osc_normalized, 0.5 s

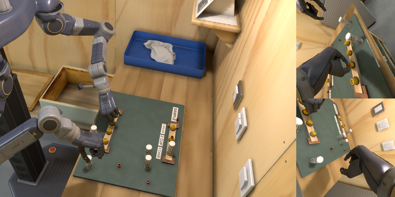R 418 -249 165, 18 -27 -94, 83 55 0, 16, tips 15 25 124, 15 68 125, 6 44 74, -10 40 66, -21 39 59. L 406 28 62, 35 10 -93, -28 96 0, 3, tips 15 -34 124, 16 -61 126, 6 -44 69, -10 -41 61, -21 -40 56. Base. Camera 624 -722 996, -6 70 -71, 98 18 10

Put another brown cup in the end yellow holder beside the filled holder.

[0.000, 0.000, 0.000, 0.000, 0.000, 0.000, 0.67, 0.000, 0.000, 0.000, 0.000, 0.000, 0.000, 0.000, 0.000, 0.000, 0.000, 0.000, 0.000, 0.000, 0.000, 0.000, 0.274, 0.100, 0.284, -0.001, -0.001, 0.131, 0.77, 0.000, 0.028, 0.001, -0.005, -0.020, 0.000, 0.001, 0.001, 0.017, 0.001, 0.001, 0.015, -0.002, 0.007, 0.019, 0.000, 0.000, 0.000]
